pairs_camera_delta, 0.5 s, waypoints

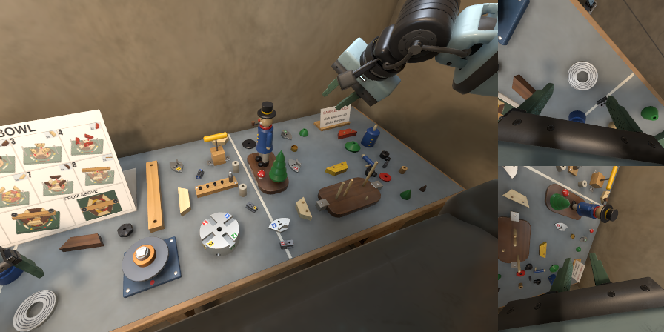R 198 -157 505, -21 18 96, -71 -71 -2, 33. L -477 250 428, 0 70 71, -65 55 -53, 98. Base. Head -20 45. Camera 571, 0 -70 -71

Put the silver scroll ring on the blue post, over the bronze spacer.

R: position x=+0 y=+0 z=+0 | L: position x=+8 y=+60 z=+50 rotation rx=+0.1 ry=-0.4 rz=+0.5 | base forward=+0 left=+0 turn_left=+0.0 | head pan=+0.1 tilt=+0.0
